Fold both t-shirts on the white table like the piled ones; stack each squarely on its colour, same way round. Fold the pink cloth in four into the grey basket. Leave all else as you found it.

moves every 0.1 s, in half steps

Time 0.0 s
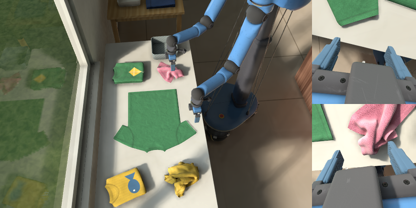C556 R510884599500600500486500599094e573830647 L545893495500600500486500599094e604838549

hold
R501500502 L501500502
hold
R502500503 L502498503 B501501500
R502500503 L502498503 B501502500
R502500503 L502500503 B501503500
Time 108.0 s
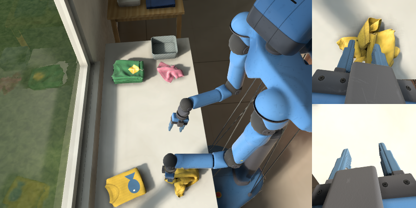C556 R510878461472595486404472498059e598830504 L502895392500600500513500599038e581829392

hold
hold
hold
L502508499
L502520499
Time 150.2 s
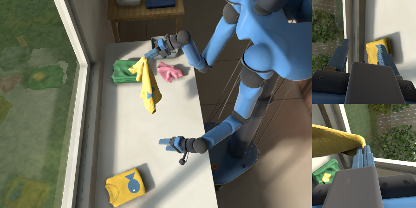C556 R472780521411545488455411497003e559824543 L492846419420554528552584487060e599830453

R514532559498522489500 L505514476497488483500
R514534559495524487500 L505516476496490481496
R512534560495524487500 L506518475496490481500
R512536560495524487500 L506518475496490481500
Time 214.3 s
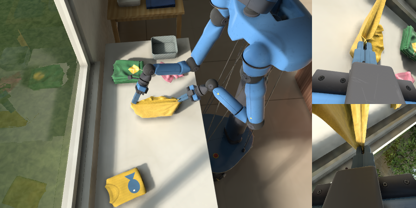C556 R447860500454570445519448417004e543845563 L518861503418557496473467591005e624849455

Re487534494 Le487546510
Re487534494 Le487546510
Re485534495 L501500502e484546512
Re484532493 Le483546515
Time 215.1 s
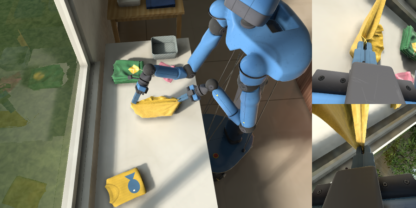C556 R447860500454570445519448417004e538858560 L518860503418557496473467591005e618868460

R500502500e494514497 Le492520507
Re495510499
L500502500
hold
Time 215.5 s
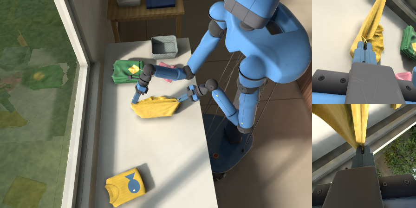C556 R447860500454570445519448417004e536861560 L517861503418557496473467591005e616871461

hold
hold
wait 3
R500512488503502501500 L503510489504496500500
R501524474 L504522475508494498500
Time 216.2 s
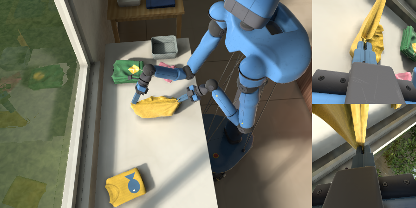C556 R447862499454570446518448416004e537860559 L517862503418557496472466590005e617871461

R502532464505502501500 L504532463511492496500
R502536460508502502500 L503536459514490496500
R500540453508502502500 L503540454516488495500
R499544452508502502500 L504544451516488495500
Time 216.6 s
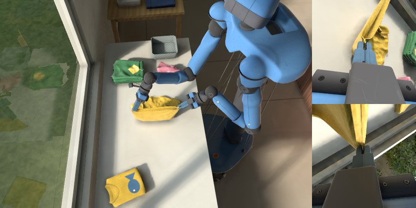C556 R447870490452573450518453414004e538860555 L518869494420559496465458584005e627868458

R501546451508504502500 L504546451518486494500
R501546451508504502500 L503548450518486494500
R501546451508502502500 L505546449516488495500
R501544451508502502500 L506544450516488495500
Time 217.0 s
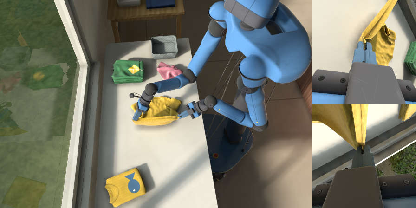C556 R447879481451575456516458411004e539859550 L518879484422563496456450575005e637865462

R500540453506504503500 L503542454516488495500
R501538458505504501500 L502540457513488495500
R500532465505502501500 L504534463511490496500
R502526471505502501500 L502526471510492497500
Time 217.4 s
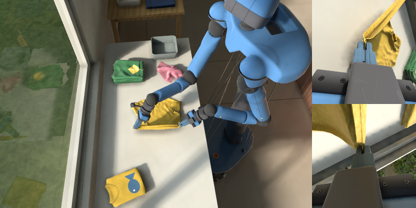C556 R447888470449577461515463408004e538856544 L519888473425566496448443564005e642864471

R502514483 L502514483505496497500
hold
hold
L501500502
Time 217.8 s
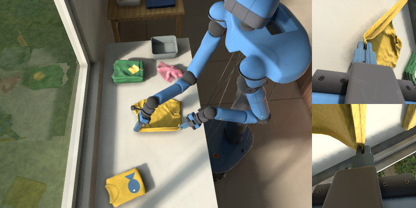C556 R448890468448577462515464408004e538855542 L519890471425567497446443561005e642864473

hold
hold
hold
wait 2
R501500502 L502498503 B501501500
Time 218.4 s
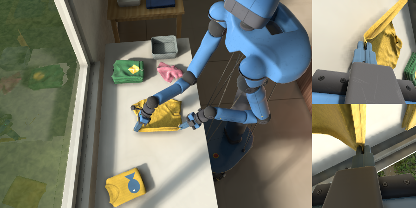C556 R448890468449577462515464408004e538855542 L519890471425567496446443562005e642864473

R503500505 L505500504 B502503499
R504500507500498500500 L507500508 B503504498
R507500508 L509500511 B504506498
R508500509 L510500513500498500500 B505508498
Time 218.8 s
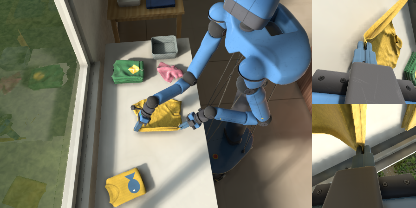C556 R448890468449577462515464408004e538856542 L519890471425567496446443562005e642863469

R510500513 L512500516 B506509497
R511500514500498500500 L513500518 B507510496
R512500516 L514500520502498499500 B508511496
R513500518 L515500521 B508512495
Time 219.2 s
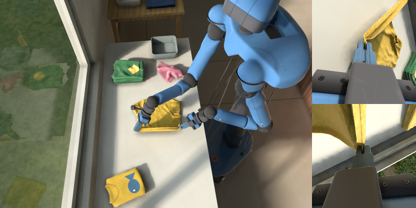C556 R448890468449577462515464408004e539859540 L519890471425567497446442561005e641862458

R515500517500498500500 L516500523500498500500 B509513495
R516500516 L518500522 B509513495
R517500518501498502500 L518500522500498500500 B509513496
R513500518 L516500523 B508512496
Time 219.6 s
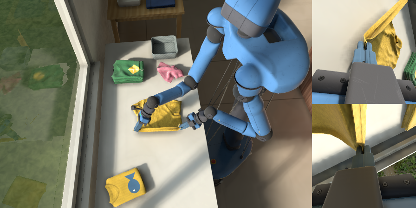C556 R448890468448577462515464408004e540861539 L519890471425566496446442561005e637861443

R513500518500498500500 L514498524 B508512496
R513500518 L515498521500498500500 B508511496
R512500516 L514500520 B507511496
R510500513500498500500 L512500516 B506509496
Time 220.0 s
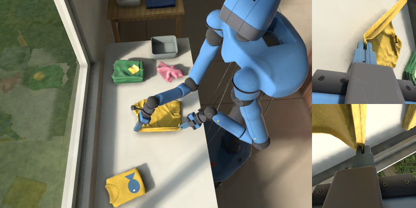C556 R448890468449577462514464408004e541864537 L519890471425566496446442561005e630861430

R509500511 L511500514 B505508497
R508498509 L510498513499498498500 B505506498
R507498508 L506498510 B503505499
R503500505 L504498507 B502503499
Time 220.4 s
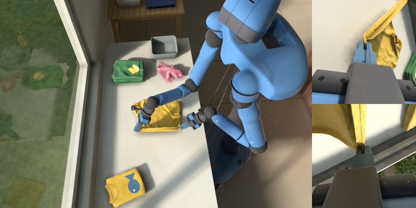C556 R448890468449577462515464408004e541865535 L519890471426567496446443561005e625862424

hold
hold
hold
hold
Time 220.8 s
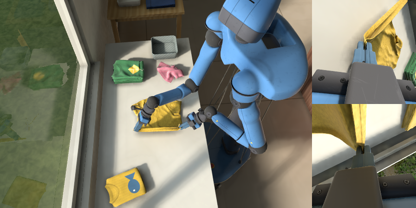C556 R448890468449577462514464408004e541865535 L520890471426567496446443562005e625862423

hold
hold
R499508491503500501500 L499508491504496500500
R502516483504502500500 L502516483509492499500
R500520477505502501500 L502522476512490497500
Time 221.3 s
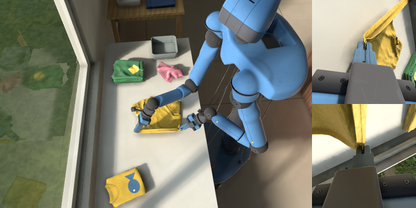C556 R448892466449578464514466407004e541864534 L519892469426567496444441558005e627861424

R500524472507502500500 L502526471514488496500
R501528469509502499500 L501530469514486496500
R501530469509502499500 L501532467516484495500
R501532467509504499500 L502532464517484497500
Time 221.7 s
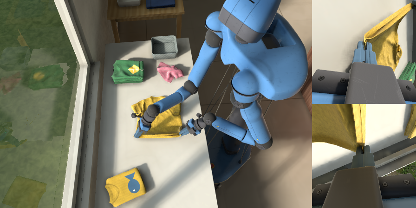C556 R448898459449580469513471405004e539862529 L519899463428569496437437545005e634859430

R500532465510504501500 L502532464517484497500
R501532462510502501500 L502534464519484496500
R501532462509502499500 L502532464519484496500
R500530465509502499500 L502530464517484497500
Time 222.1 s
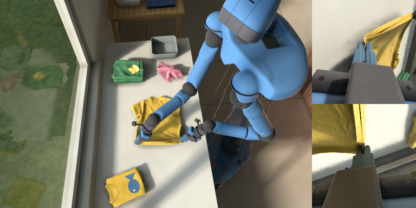C556 R448906451448582476510478403004e536858522 L520906454430571497431433528005e639858442

R501528467508502498500 L503530466514484496500
R501526469506502499500 L502528468514484496500
R501524469506502499500 L502524471514486496500
R501522474506502499500 L502520476512488497500
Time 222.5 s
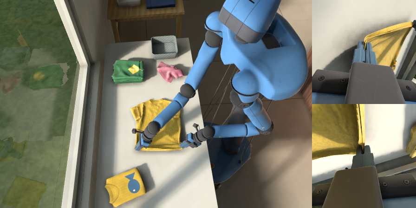C556 R449912444449584482509484402004e532851514 L520912447432573497427433512005e639859454

R499516479506502499500 L502516480508490498500
R500508488 L502508487503494498500
L502502496502498499500
hold
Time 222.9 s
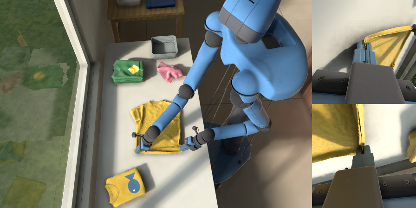C556 R449914441449585485508487401004e530847509 L520914445433574497426433506005e638859458

hold
R500502500500500500514
R499504498500500500532
R500502496
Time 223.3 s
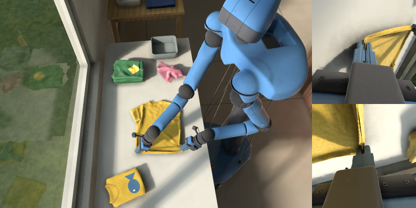C556 R449915441449585484508486401005e530847509 L520914445433574497426433506005e638859458

R500500493
R501500490
R501500486
R499500479
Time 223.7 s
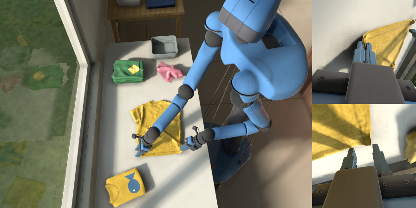C556 R449915439449585484508486401036e529844507 L520914445433574497426433506004e638859458

R498498473
R496498470
R496500470
R498498478
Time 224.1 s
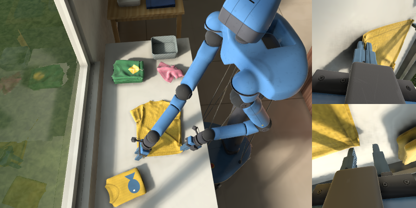C556 R448915433449585484508486401036e524833499 L520914445433574497426433506004e638859458

R501498490
L500500500
hold
hold
